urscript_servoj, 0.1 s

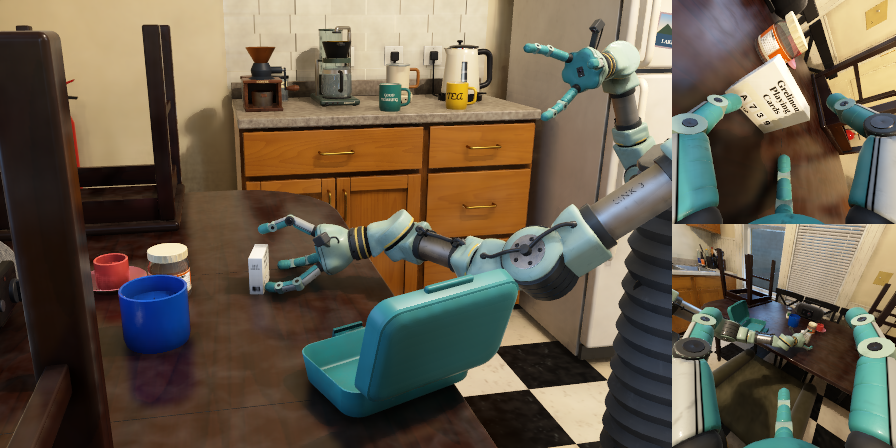R joints 36 27 3 133 -111 89 -106, 417 -94 360, 28 96 -7, 90 -29 -34, 142, tips 0 -82 147, 71 41 147, -71 41 147. L joints 42 20 -35 60 -20 -53 -89, 770 369 42, 86 45 -24, 21 11 97, 105, tips 0 61 147, 52 -30 147, -52 -30 147. Torso joints 304. Camera 55 1215 464, 54 -79 -30, -83 -56 0
servoj([0.6238, 0.4767, 0.0541, 2.3129, -1.9345, 1.5523, -1.8415]) # right
rq_move(0) # right
set_thumb([0.000, -0.082, 0.147]) # right
set_index([0.071, 0.041, 0.147]) # right
set_middle([-0.071, 0.041, 0.147]) # right
servoj([0.7349, 0.3541, -0.6088, 1.0427, -0.3556, -0.9292, -1.5583]) # left
rq_move(66) # left
set_thumb([0.000, 0.061, 0.147]) # left
set_index([0.052, -0.030, 0.147]) # left
set_middle([-0.052, -0.030, 0.147]) # left
set_torso([0.304])

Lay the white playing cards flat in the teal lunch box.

servoj([0.6239, 0.4767, 0.0544, 2.3139, -1.9345, 1.5523, -1.8406]) # right
servoj([0.7197, 0.3789, -0.5966, 1.1078, -0.2815, -0.9619, -1.6098]) # left
